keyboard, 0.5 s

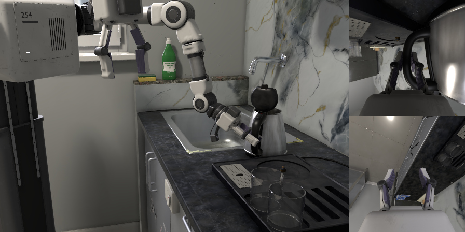R -87 81 600, 9 99 -6, 77 -3 64, 61. L 264 378 1048, 73 48 -48, 56 -4 83, 19. Camera 470, 0 27 96, 100 1 0

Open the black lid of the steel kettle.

R> x1 L> d1 f3 j1 z27
